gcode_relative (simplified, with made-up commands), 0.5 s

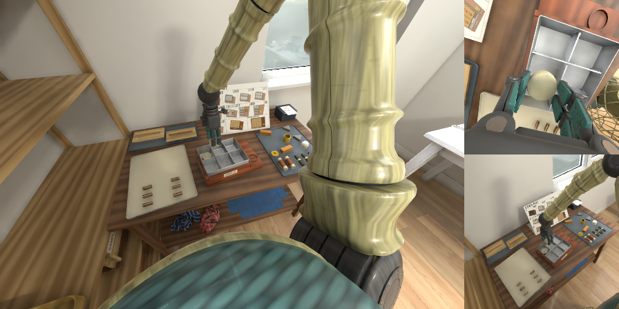R 665 -288 158, 0 0 -100, -99 15 0, 52. Head -33 46. Camera 118 -44 652, 59 -38 -72, -54 -84 0

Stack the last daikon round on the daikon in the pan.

G91 G1 X1.9 Y48.7 Z-27.8 A0.0 B0.2 C0.2 S49.8
